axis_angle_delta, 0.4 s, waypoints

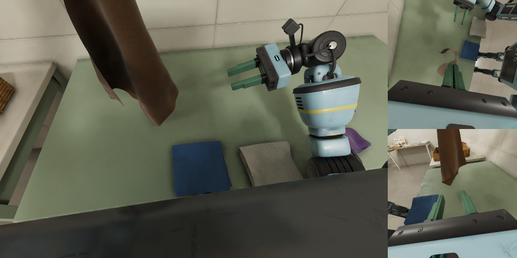R 514 -167 986, 4 94 -33, 99 -1 11, 39. L 522 101 1238, 0 -41 -91, -100 0 1, 2. Base. Head -8 58. Camera 190 -12 1280, 52 -7 -85, -14 -99 0

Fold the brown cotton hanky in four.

right position: -0.2 0.2 0.1; rotation: -0.72 -0.70 -0.03 0.1
left position: -0.2 0.2 0.1; rotation: -0.71 -0.58 -0.39 0.2; gripper: 0.0
base: -3.8 3.9 0.0
head: 0.1 -0.1
